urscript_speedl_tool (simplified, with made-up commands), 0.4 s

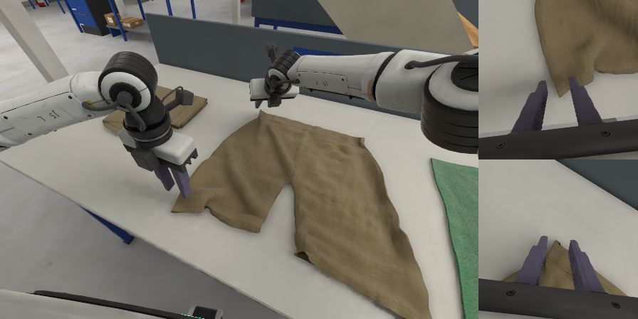R 87 383 596, -6 75 66, 100 -1 10, 36. L -144 385 250, 0 100 1, 91 0 -41, 37. Base. Head 9 49. Camera 1246, 0 75 66, 100 0 0

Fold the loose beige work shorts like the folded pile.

right: speedl(in_tool([-0.001, -0.004, 0.006, 0.01, 0.01, 0.00]), a=5)
right: rq_move(183)
left: speedl(in_tool([-0.005, 0.001, 0.006, 0.00, -0.01, -0.01]), a=5)
left: rq_move(181)
set_base([0.000, 0.000, 0.000])
set_head([0.00, 0.00])
